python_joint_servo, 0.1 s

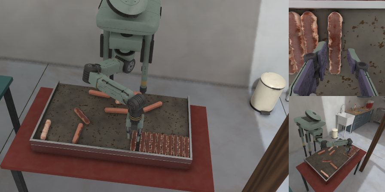R joints 31 111 -86 82 110 -97 53, 772 123 57, 0 0 -100, 0 -100 0, 36. Torso joints 568. Base. Camera 1789 153 1284, -74 0 -68, -8 99 9
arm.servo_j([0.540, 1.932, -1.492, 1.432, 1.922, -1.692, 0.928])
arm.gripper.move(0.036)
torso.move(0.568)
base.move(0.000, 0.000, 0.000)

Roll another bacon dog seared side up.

arm.servo_j([0.576, 1.972, -1.469, 1.404, 1.957, -1.730, 0.880])
arm.gripper.move(0.000)
